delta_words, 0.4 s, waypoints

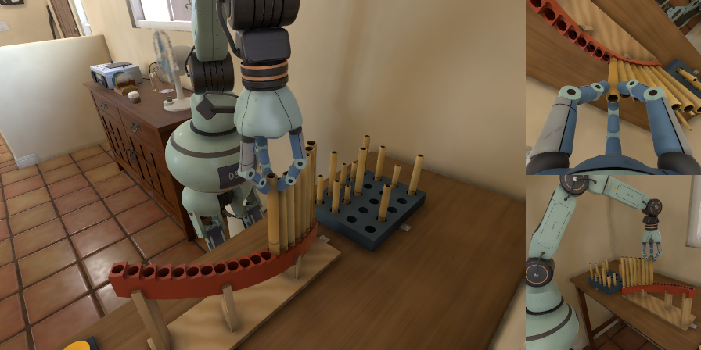R -4 250 385, 0 100 0, 69 0 72, 12, tips 0 -14 145, 11 7 145, -12 7 145. Base. Camera 520, -3 52 85, 100 7 0

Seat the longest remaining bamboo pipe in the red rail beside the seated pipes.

R left 1 down 23 away 1 tipaway 0 close 12t499514493i481492489m521488486
